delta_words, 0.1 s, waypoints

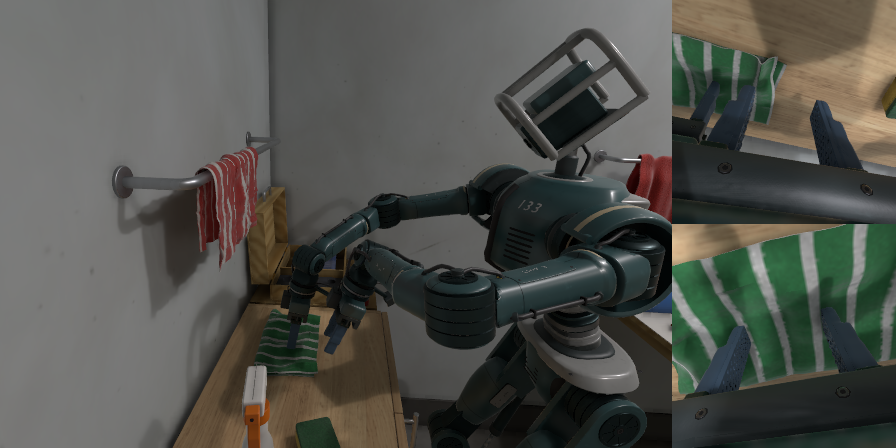R -89 564 850, -18 98 -1, 1 0 -100, 64. L 5 489 726, -38 92 -1, 4 0 -100, 51. Base. Camera 585, 1 30 95, 100 -3 0

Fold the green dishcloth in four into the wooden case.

R down 12 tipleft 1 L down 1 tipaway 0 B500500500
